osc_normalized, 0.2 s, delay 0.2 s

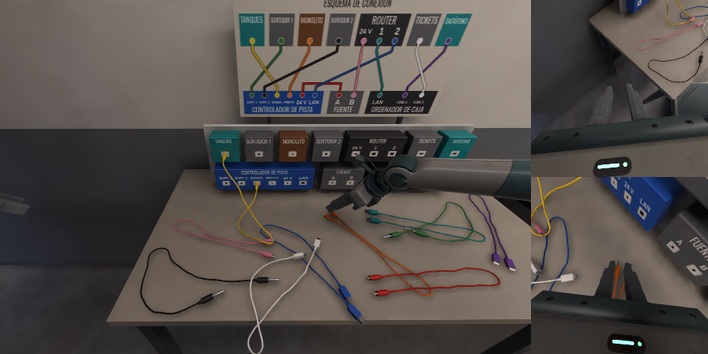R 689 -230 66, 40 41 -82, 72 -70 0, 20. L 502 555 245, 47 -33 -82, -57 -82 0, 30. Base. Head 0 36. Camera 139 0 588, 81 0 -59, 0 -100 0

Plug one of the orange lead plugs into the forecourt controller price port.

[0.001, -0.001, -0.088, 0.000, 0.000, 0.000, 0.68, 0.000, 0.000, 0.000, 0.000, 0.000, 0.000, 0.54, 0.000, 0.000, 0.000, 0.000, 0.000]
